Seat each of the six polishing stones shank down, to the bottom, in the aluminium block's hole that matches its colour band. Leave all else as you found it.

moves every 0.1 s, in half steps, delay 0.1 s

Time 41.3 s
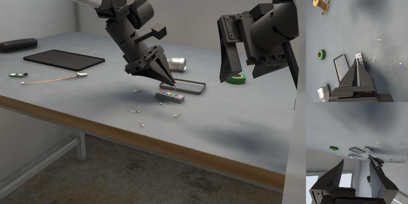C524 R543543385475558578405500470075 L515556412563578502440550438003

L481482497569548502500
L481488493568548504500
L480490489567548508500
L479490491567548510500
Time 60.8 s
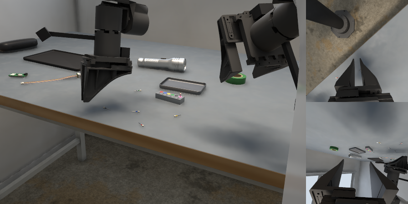C524 R543543385475558578405500470075 L464562392498597477461521590016

L516490512480562450500
L516490514484560444500
L519490516488558443500
L521500517490554443500
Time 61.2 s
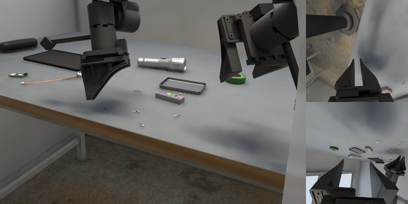C524 R543543385475558578405500470075 L467562394517590461511538592016

L524508518494552440500
L527514522497550437500
L524516520501546437500
L514508515506538440500
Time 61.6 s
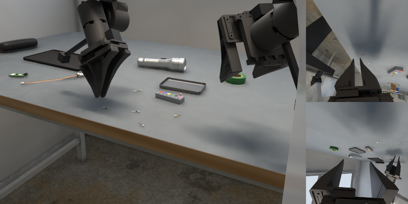C524 R543543385475558578405500470075 L472561398536578449557525579016

L504500507508530448500
L499498502508520462500
L504496505510512475500
L506490507508504483500
